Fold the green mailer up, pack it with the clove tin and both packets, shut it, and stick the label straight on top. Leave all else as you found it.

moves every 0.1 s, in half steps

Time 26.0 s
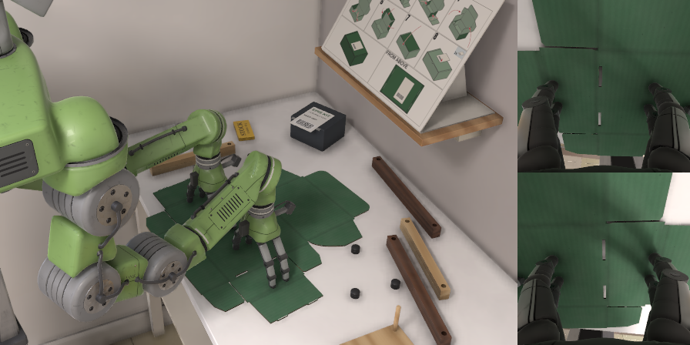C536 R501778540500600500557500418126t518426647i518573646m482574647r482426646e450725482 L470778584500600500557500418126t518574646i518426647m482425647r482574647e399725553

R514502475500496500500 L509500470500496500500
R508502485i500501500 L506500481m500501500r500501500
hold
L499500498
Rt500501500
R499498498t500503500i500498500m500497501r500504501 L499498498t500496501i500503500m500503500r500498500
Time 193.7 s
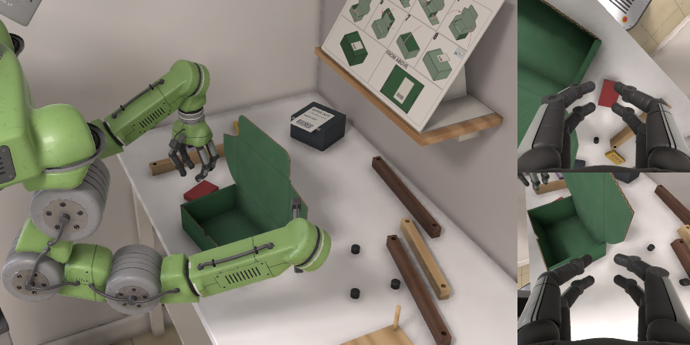C536 R517747519497567574600498506030t518476647i518523646m482523647r482477646e444722470 L460751592500600500411500545025t518521647i518480647m482480647r482520647e394716562

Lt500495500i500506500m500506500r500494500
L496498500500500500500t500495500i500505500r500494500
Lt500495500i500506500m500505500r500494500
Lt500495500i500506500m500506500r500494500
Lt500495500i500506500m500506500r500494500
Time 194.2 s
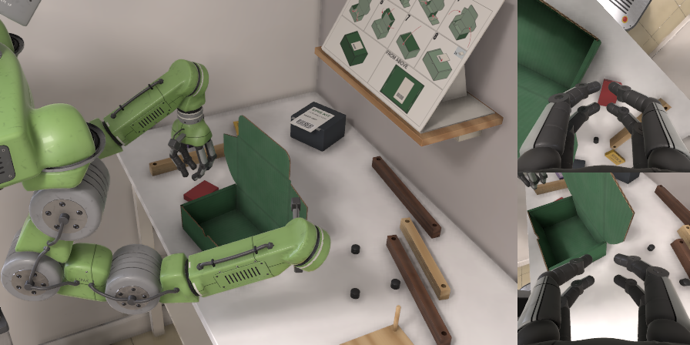C536 R517747519497567574600498506030t518476647i518523646m482523647r482477646e444722470 L460751592500600500411500545009t518513647i518489647m482488647r482512647e394716562

Lt500495500i500506500m500506500r500494500
Lt500495500i500506500m500506500r500494500
L498502501t500505500i500493500m500494500r500507500
L499508507500504500500t500512500i500486500m500487500r500514500
L500512513500506500500t500518500i500480500m500481500r500519500
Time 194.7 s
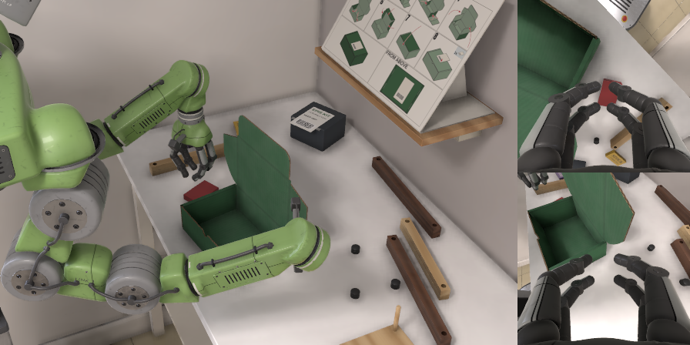C536 R517747519497567574600498506030t518476647i518523646m482523647r482477646e444722470 L460753593500600500412500547017t518517647i518484647m482485647r482516647e394717563

L499512514500506500500t500518500i500480500m500480500r500520500
L499512514500506500500t500518500i500480500m500480500r500519500
L500514513500506500500t500517500i500481500m500481500r500519500
L500514513500508500500m500487499r500513499
L500514513501508497500
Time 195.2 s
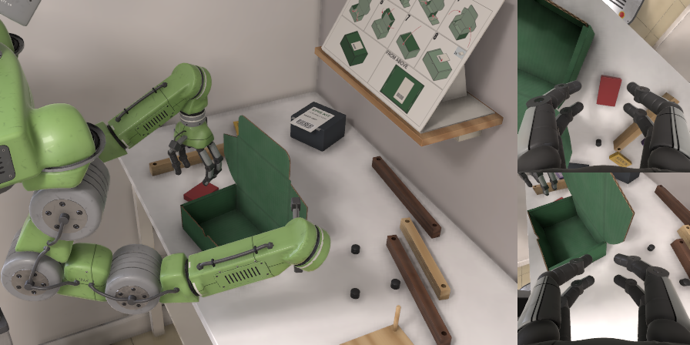C536 R517747519497567574600498506030t518476647i518523646m482523647r482477646e444722470 L460756597500600500415500552068t518542647i518458647m482459647r482541647e396720565

L500514513501506497500i500497499
L499514514500506500500t500501500
L499512514500506500500m500499500e506504506
L500514513500506500500e503502505
L500514513500506500500e503504505
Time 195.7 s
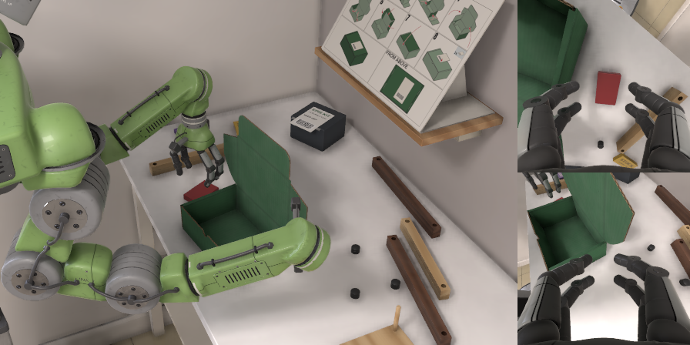C536 R517747519497567574600498506030t518476647i518523646m482523647r482477646e444722470 L461760600500600499418500557071t518543647i518457646m482457646r482543646e396722566

L500514513500506500500e503506505
L500512513502506499500e502504504
L500514513502508499500
L499514514500508500500
L499514514500506500500
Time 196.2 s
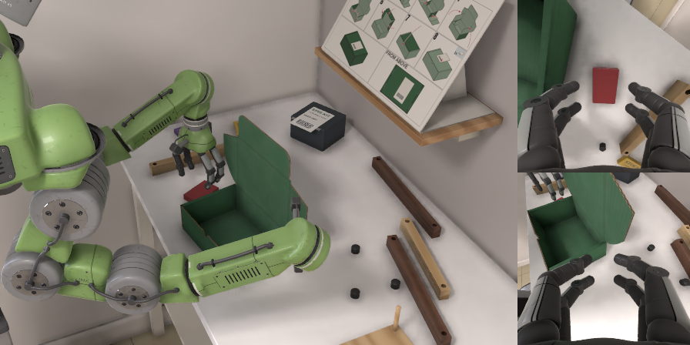C536 R517747519497567574600498506030t518476647i518523646m482523647r482477646e444723470 L461764604500600500421500562071t518543647i518457646m482457646r482543646e397724567

L499510512500504500500
hold
hold
hold
hold
L499534498t500498500i500502500m500502500r500498500
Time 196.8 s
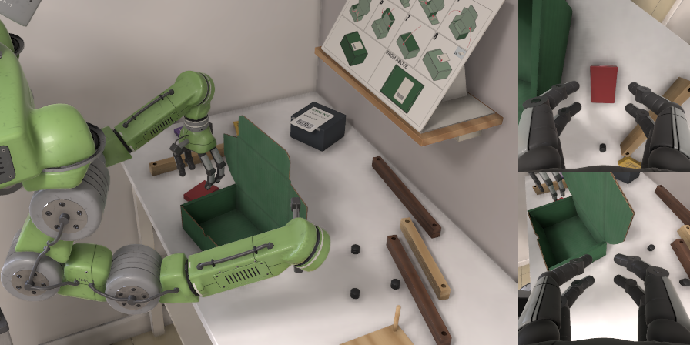C536 R517747519497567574600498506030t518476647i518523646m482523647r482477646e444723470 L462765605500600500422500563071t518543647i518457646m482457646r482543646e398725568

L499568498t500495500i500507500m500507500r500493500
L497570499t500484498i500523497m500523497r500477497
L498544501t500497500i500504500m500504500r500496500
L498522501t500502500i500496501m500496501r500504501
Lt500507500i500491501m500491501r500509501
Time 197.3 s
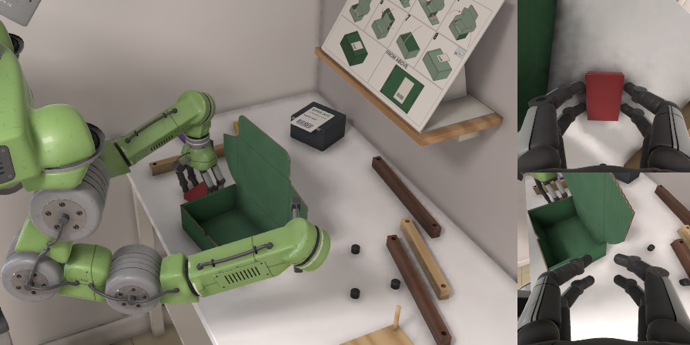C536 R517747519497567574600498506030t518476647i518523646m482523647r482477646e444723470 L462778605500600500422500563059t518538647i518463647m482463647r482537647e397732568

hold
Lt500501500i500498500m500498500r500502500
Lt500497500i500503500m500503500r500497500
Lt500495500i500505500m500505500r500495500
Lt500495500i500505500m500505500r500495500
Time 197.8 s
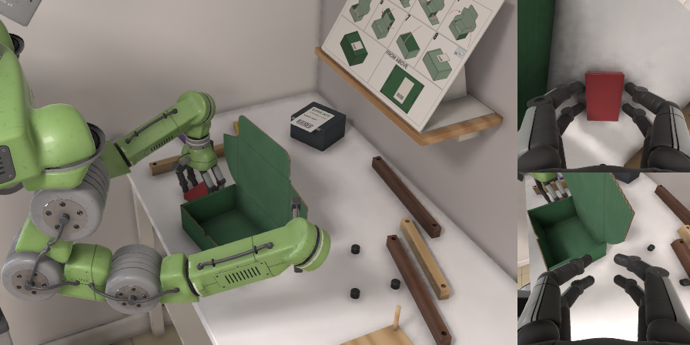C536 R517747519497567574600498506030t518476647i518523646m482523647r482477646e444723470 L462778605500600500422500563058t518537646i518463647m482463647r482537647e396732567

Lt500495500i500505500m500505500r500495500
Lt500495500i500505500m500505500r500495500
Lt500495500i500505500m500505500r500495500
Lt500501500i500505500m500505500r500495500
Lt500499500i500503500m500503500r500497500
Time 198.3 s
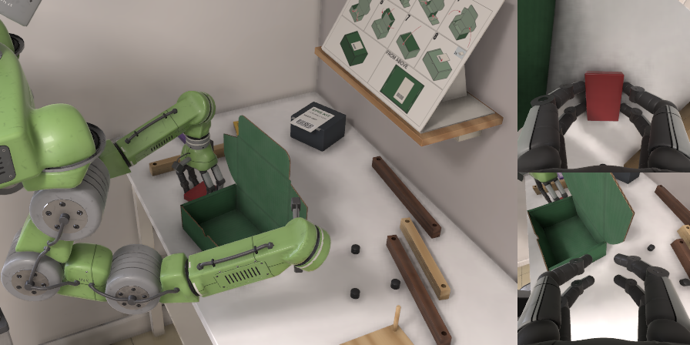C536 R517747519497567574600498506030t518476647i518523646m482523647r482477646e444723470 L462778605500600500422500563050t518534647i518467647m482467647r482533647e396732568

Lt500494499i500509498m500509498r500491498
Lt500488497i500515496m500515496r500484496
Lt500487497i500517496m500517496r500482496
Lr500483496
hold
Lm500517496
hold
L497492499
L497462499
L498430496
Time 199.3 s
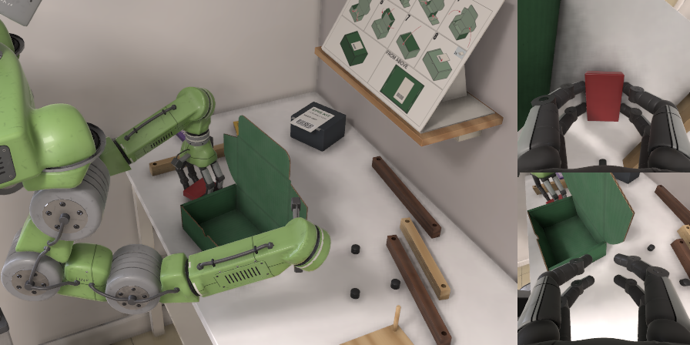C536 R517747519497567574600498506030t518476647i518523646m482523647r482477646e444723470 L462773605500600500422500563048t518532646i518468646m482468646r482532646e397731568

L500410482500502500500
L500406466500506500500
L499416442500510500500
L499432421500512500500
L499456403498514501500
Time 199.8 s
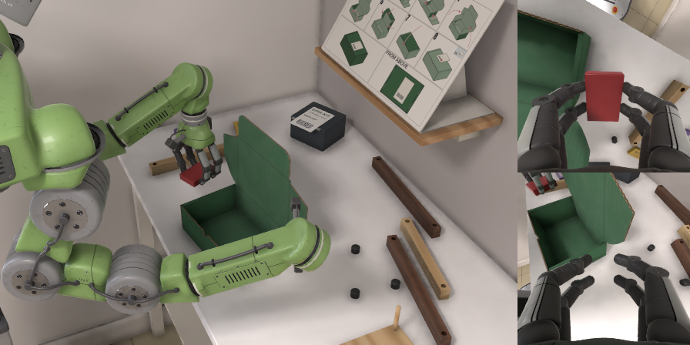C536 R517747519497567574600498506030t518476647i518523646m482523647r482477646e444723470 L462753592501600501427500568048t518532646i518468646m482468646r482532646e395717563

L501480395498516501500
L517494400498518501500
L538498410498518501500
Re500498500 L564502421498516501500e552502486
L579510431498516501500
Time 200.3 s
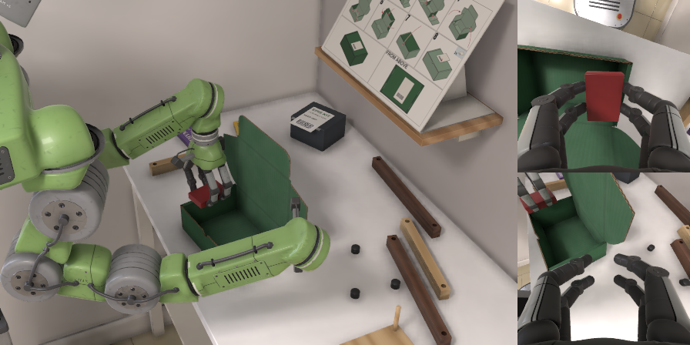C536 R517747519497567574600498506030t518476647i518523646m482523647r482477646e444722470 L472752568499600501438499578048t518532646i518468646m482468646r482532646e399716557

L583520435499516498500
L575526437499516498500e559498483
L544520459
L514506484
hold
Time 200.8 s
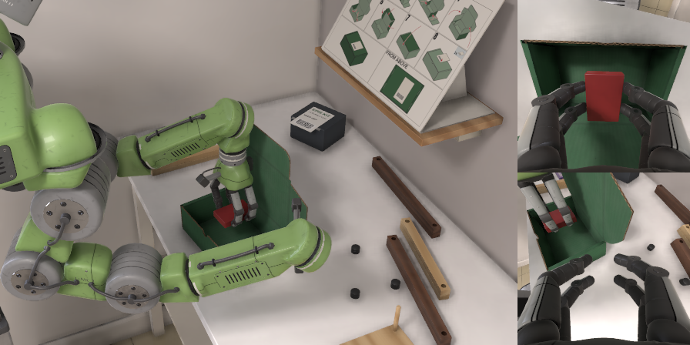C536 R517747519497567574600498506030t518476647i518523646m482523647r482477646e443722470 L485756558499600500445499583047t518532646i518468646m482468646r482532646e411716554

hold
L499498503499500498500
hold
L498518501
L496552500e491524500
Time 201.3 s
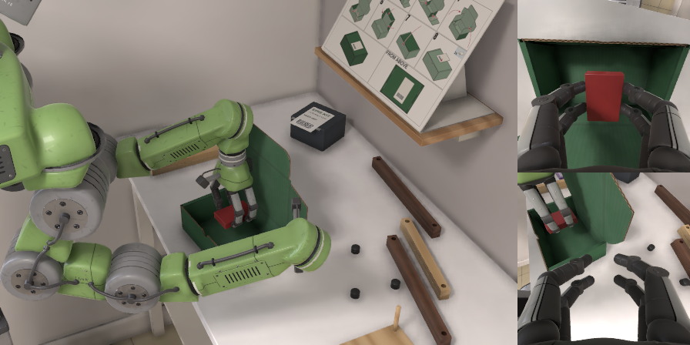C536 R517747519497567574600498506030t518476647i518523646m482523647r482477646e443722470 L485759558500600500445500583047t518532646i518468646m482468646r482532646e411717554

L495580498
L496584500
L496572500
L497550499
L497528499t500494499i500508499m500509499r500491499
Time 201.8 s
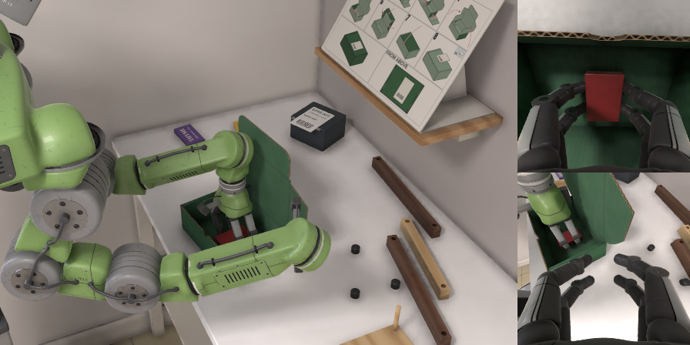C536 R517747519497567574600498506030t518476647i518523646m482523647r482477646e443722470 L485777558500600500445500583048t518532646i518468646m482468646r482532646e408726554

Lt500501500i500501500m500501500r500499500
Li500499500m500499500r500501500
Lt500502500i500499500m500499500r500502500
Lt500502500i500498500m500498500r500502500
Lt500503500i500497500m500497500r500502500
Lt500508500i500492500m500492500r500508500
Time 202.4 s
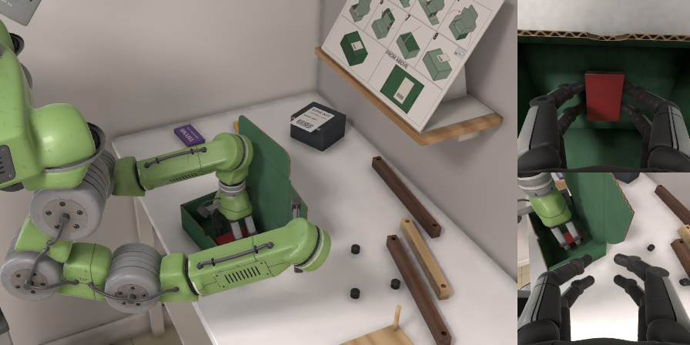C536 R517747519497567574600498506030t518476647i518523646m482523647r482477646e443722470 L484778558500600500445500583055t518536646i518465647m482465647r482535647e408727554

Lt500507500
Li500494500
hold
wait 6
L496498502
hold
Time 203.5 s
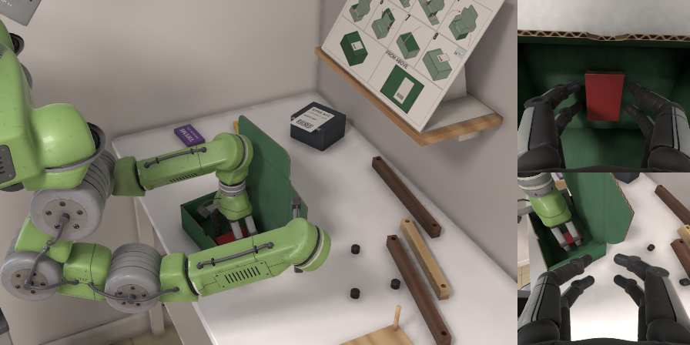C536 R517747519497567574600498506030t518476647i518523646m482523647r482477646e443722470 L484777558500600500445500583068t518542646i518458647m482459647r482542647e408727554

hold
hold
L497492499
L497484499
L498470501
L498456501
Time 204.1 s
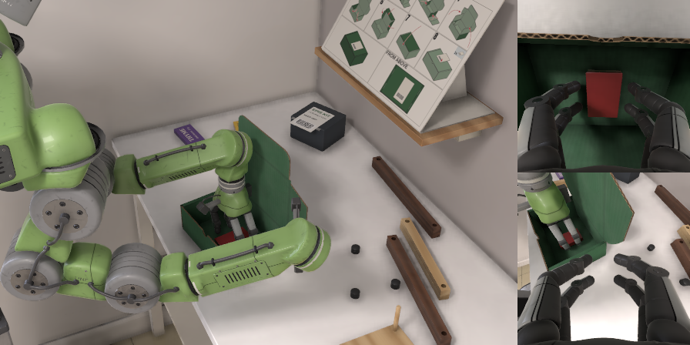C536 R517747519497567574600498506030t518476647i518523646m482523647r482477646e443722470 L484774558500600500445500583068t518542646i518458647m482459647r482542647e408725554

L498426501
L493402504500498500500t500503500i500497500m500497500r500503500
L474406523500490500500
L451428549500478500500t500502500
L433456574498468501500e456484523
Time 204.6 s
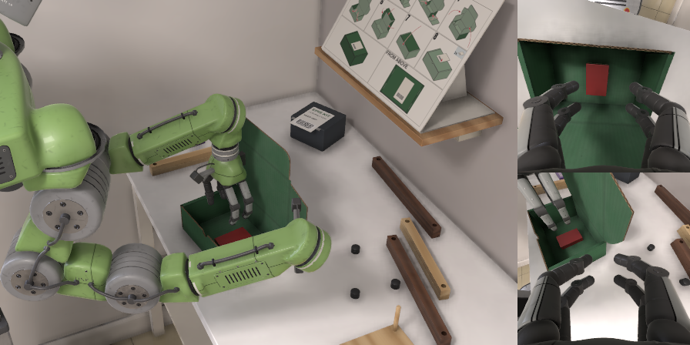C536 R517747519497567574600498506030t518476647i518523646m482523647r482477646e443722470 L480754563501600500439500579073t518544646i518456647m482456647r482544647e406714555

L427478589498462501500e455504526
L430494598501460502500e459512526
L436500602501458502500
L443502605501458502500
L448500607501458502500
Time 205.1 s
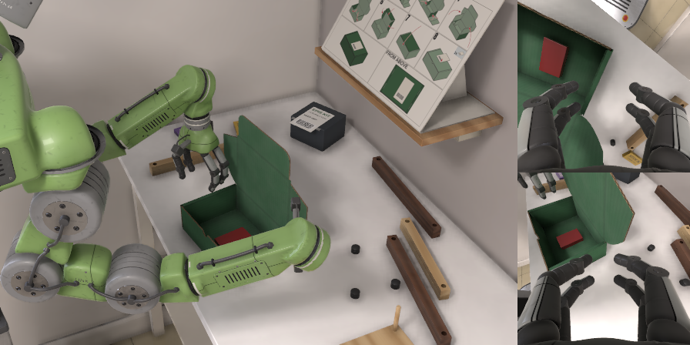C536 R517747519497567574600498506030t518476647i518523646m482523647r482477646e444722470 L463751587501600500415501553073t518544646i518456647m482456647r482544647e395716562

L454500610501458502500
L460500612501456502500
L463500614501456502500
L468500614502458499500
L471500615502458499500
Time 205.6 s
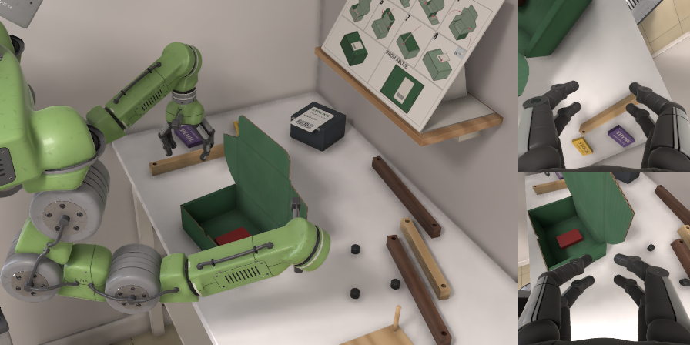C536 R517747519497567574600498506030t518476647i518523646m482523647r482477646e444722470 L453751617500600499401500517073t518544646i518456647m482456647r482544647e396714572

L472500614503458501500
L474498613503458501500
L477498614502458499500e517476566
L479498615502458499500
L482502616502458499500
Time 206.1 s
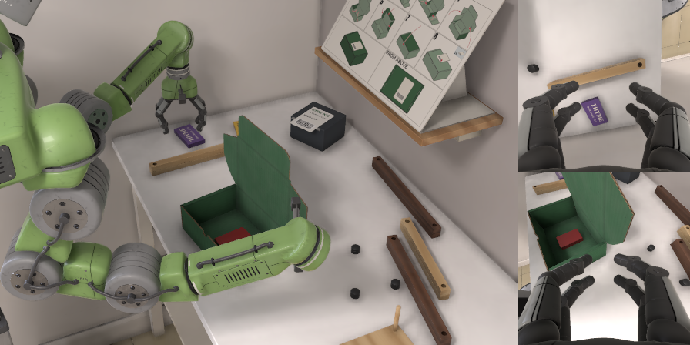C536 R517747520497567574600498506030t518476647i518523646m482523647r482477646e443722470 L447751646500600499402500479073t518544646i518456647m482456647r482544647e400708589

L492520608502462499500
L502540603504464500500
L511562594504468500500
L514568581504474500500
L508546550504484498500
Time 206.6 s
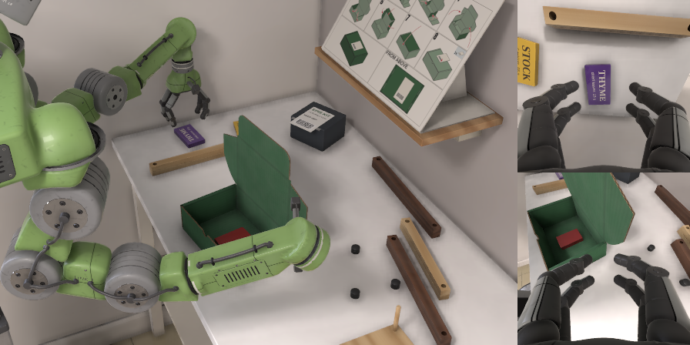C536 R517747520497567574600498506030t518476647i518523646m482523647r482477646e443722470 L448763672499600498413498451073t518544646i518456647m482456647r482544647e406705609

hold
hold
hold
hold
L501500497
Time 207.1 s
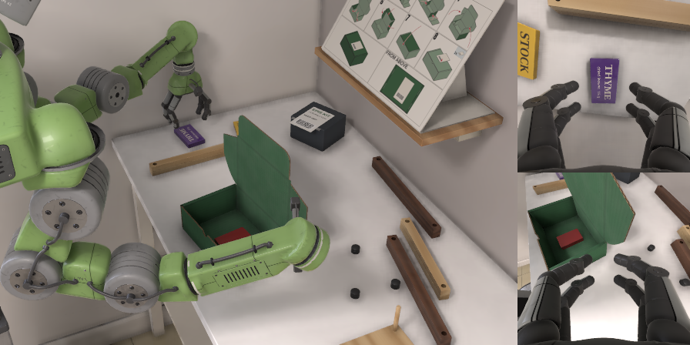C536 R517747519497567574600498506030t518476647i518523646m482523647r482477646e443722470 L448765675500600500414500448073t518544646i518456647m482456647r482544647e406706610

L504502498
L503500496
hold
hold
hold
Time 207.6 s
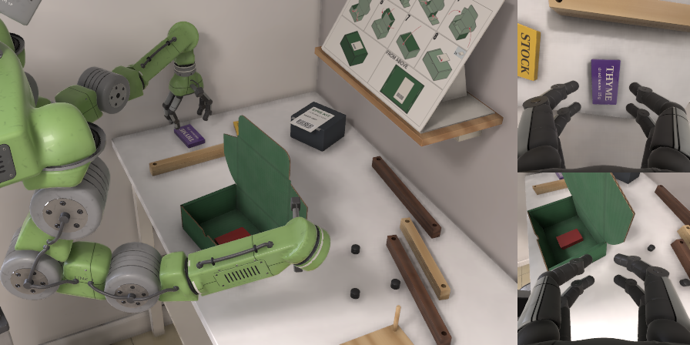C536 R517747520497567574600498506030t518476647i518523646m482523647r482477646e443722470 L449765674500600500414500449073t518544646i518456647m482456647r482544647e406706609

L499534494t500497500i500502500m500502500r500498500
L500568491500498500500i500504500m500504500r500496500
L498570492t500492500i500511499m500511499r500489499
L498544496t500499500i500501500m500501500r500499500
L499520498t500500501i500499500m500499500r500501500
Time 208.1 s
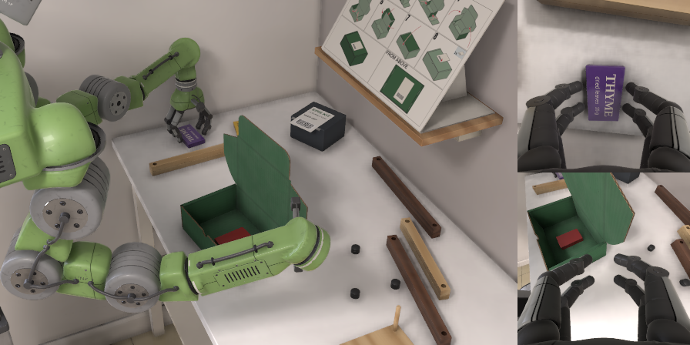C536 R517747520497567574600498506030t518476647i518523646m482523647r482477646e443722470 L449778673500600499415500448061t518539646i518462646m482463646r482538646e406711609

L498506496t500502500i500497500r500503500
Li500499500r500501500
hold
hold
hold
L497498499
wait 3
Lt500495500i500505500m500505500r500495500
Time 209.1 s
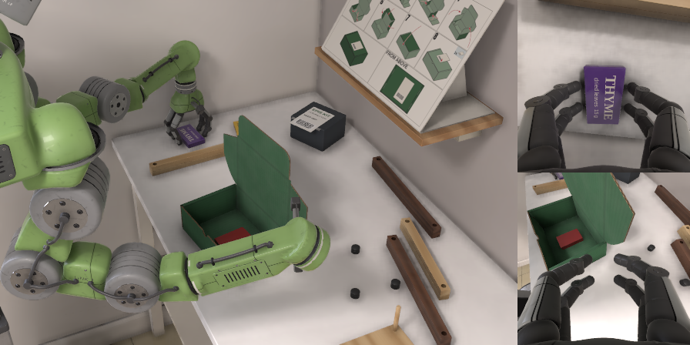C536 R517747520497567574600498506030t518476647i518523646m482523647r482477646e443722470 L449779673500600500415500448066t518541647i518459646m482459647r482541646e406712609

hold
Lt500495500i500505500m500505500r500495500
Lt500495500i500505500m500505500r500495500
Lt500495500i500505500m500505500r500495500
Lt500495500i500505500m500505500r500495500
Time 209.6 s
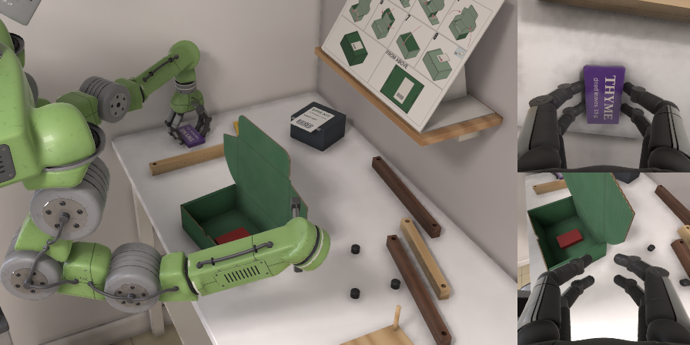C536 R517747520497567574600498506030t518476647i518523646m482523647r482477646e443722470 L449779673500600500415500448052t518534647i518466647m482465647r482534647e406712609

Lt500501500i500499500m500501500r500499500
Lt500497499i500506499m500505499r500495499
Lt500495499i500508499m500508499r500493499
Lm500507499
Li500507499
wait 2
L497460499
L497420495500502500500
L493396479500506500500
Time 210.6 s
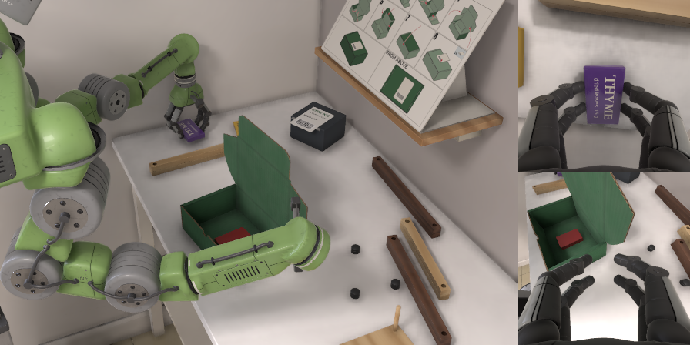C536 R517747520497567574600498506030t518476647i518523646m482523647r482477646e443722470 L449771674500600500415500448051t518533647i518466647m482466647r482533646e406709608

L489402454500514500500e492484472
L487414428500522500500
Re504510500 L487432407498530501500
L495460392499536503500
L505482386499540503500
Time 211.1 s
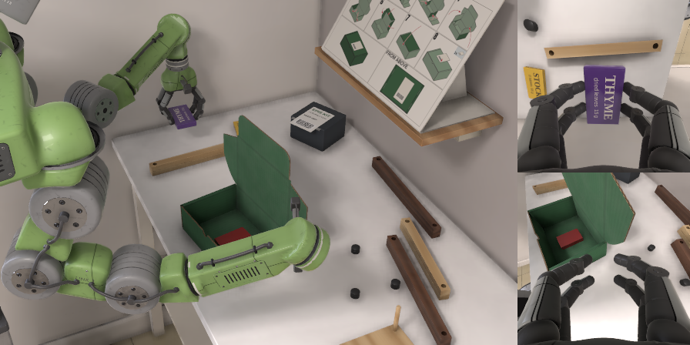C536 R517747520497567574600498506030t518476647i518523646m482523647r482477646e444723470 L446752655501600501406501467051t518533647i518466647m482466647r482533647e401708594

L514496382496544502500
L519500381496544502500
L521500382498544501500
L523500381498544501500e486516439
L523500381496544502500e489518445
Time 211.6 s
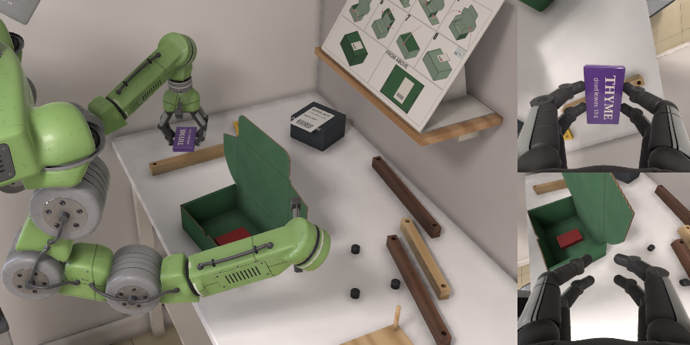C536 R517747519497567574600498506030t518476647i518523646m482523647r482477646e444723470 L452751625501600501400501505051t518533647i518466647m482466647r482533647e396712575

Re500494500 L526500382496544502500e493518452
L529498385498544501500e494512454
L531500384498544501500e495506457
L535502386498542501500e500502462
L540500388498542501500e510500468
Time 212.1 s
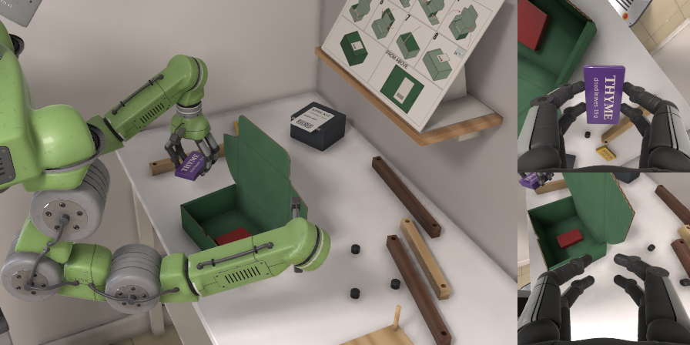C536 R517747519497567574600498506030t518476647i518523646m482523647r482477646e444722470 L460751595500600501409499542051t518533647i518466647m482466647r482533647e394716564

Re502500499 L548500391497544499500e522502473
Re502498499 L555500394497544499500e533502476
Re500496500 L560502400497542499500e542500478
L566508406498540501500
Re500498500 L569518412499538498500e556500477
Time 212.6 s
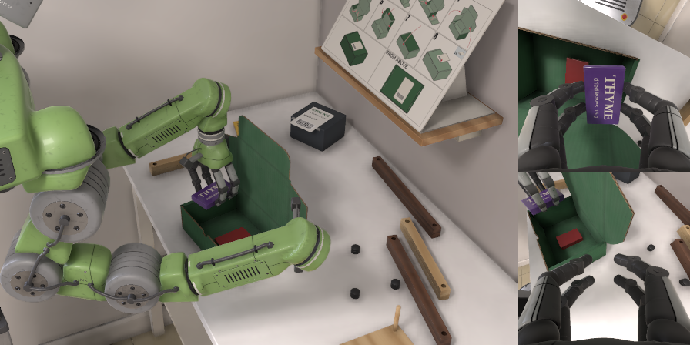C536 R517747519497567574600498506030t518476647i518523646m482523647r482477646e444722470 L475752569499600500432499573051t518533647i518466647m482466647r482533647e403716557

Re500496500 L569526421499536498500e551500477
L544520450499522498500e533500485
hold
L497500499
hold
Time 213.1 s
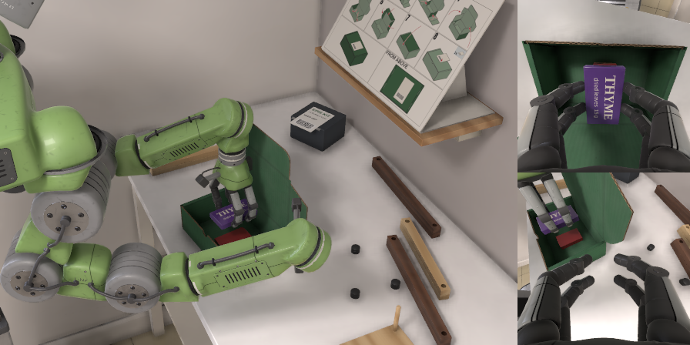C536 R517747519497567574600498506030t518476647i518523646m482523647r482477646e443721470 L485756558500600500445500583051t518533647i518466647m482466647r482533647e410715554

L496498502499500498500
hold
L500516500
L498546501
Re503510501 L498566501e496522500
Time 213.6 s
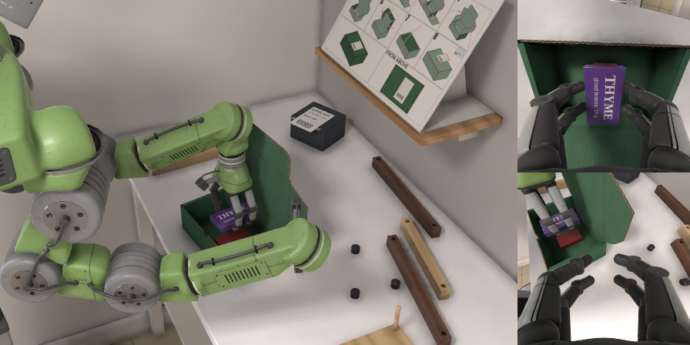C536 R517747519497567574600498506030t518476647i518523646m482523647r482477646e443721470 L485760558500600500445500583051t518533647i518466647m482466647r482533647e410718554

L496568502
L496556502
L496540502
L498522501t500498500i500503500m500503500r500497500
L497508499t500499500i500501500m500501500r500499500
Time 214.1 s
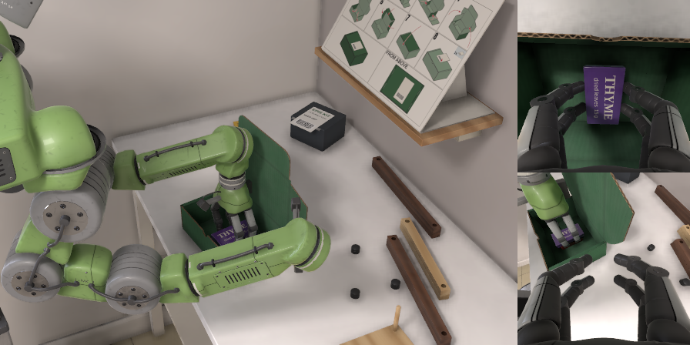C536 R517747519497567574600498506030t518476647i518523646m482523647r482477646e444722470 L485773558500600500445500583051t518533647i518466647m482466647r482533647e408723554

Lt500501500i500499500m500499500r500501500
Lt500502500i500498500m500498500r500502500
Lt500503500i500498500m500498500r500502500
Lt500503500i500497500m500497500r500503500
Lt500508500i500492500m500492500r500508500
Lr500508500
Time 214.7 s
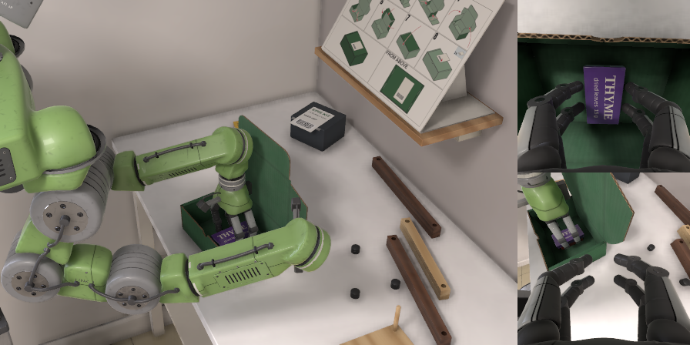C536 R517747519497567574600498506030t518476647i518523646m482523647r482477646e444722470 L485774558500600500445500583064t518540647i518460647m482460647r482539647e408723554

hold
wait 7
L496498502
hold
hold
hold
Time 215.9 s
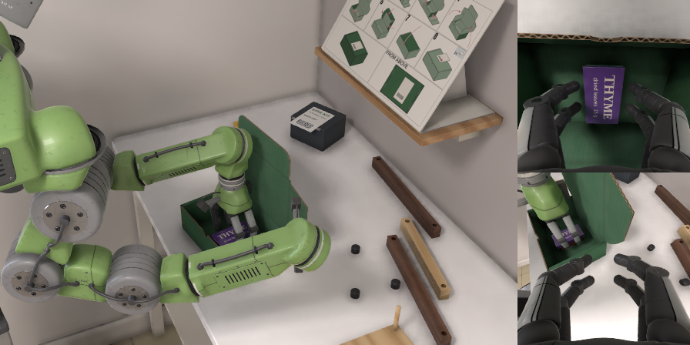C536 R517747519497567574600498506030t518476647i518523646m482523647r482477646e444722470 L484774558500600500445500583071t518543647i518457647m482457647r482543647e408723554

L498492501
L498482501
L498470501
L496460500
L496440500
